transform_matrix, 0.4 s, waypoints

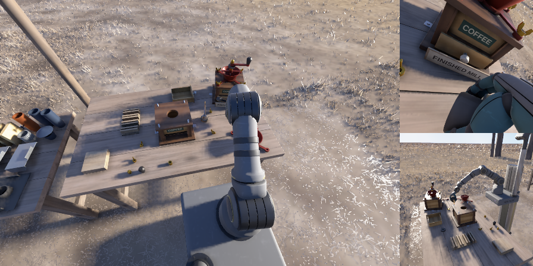R 601 -155 852, -5 19 -98, 76 -63 -16, 52, tips 13 9 105, 17 73 105, 3 74 106. Base. Head -11 54. Camera 12 144 1526, 57 -12 -81, -20 -98 0
matrix: 0.651 0.758 -0.052 0.601 0.751 -0.632 0.188 -0.155 0.109 -0.161 -0.981 0.852; gripper: 0.052; thumb: 0.013 0.009 0.105; index: 0.017 0.073 0.105; middle: 0.003 0.074 0.106
base: 0.000 0.000 0.000
head: -0.200 0.948

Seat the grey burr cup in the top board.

matrix: 0.482 0.842 -0.242 0.522 0.817 -0.531 -0.222 -0.098 -0.316 -0.091 -0.944 0.857; gripper: 0.038; thumb: 0.016 0.043 0.096; index: 0.017 0.048 0.101; middle: 0.003 0.060 0.103
head: -0.200 0.945
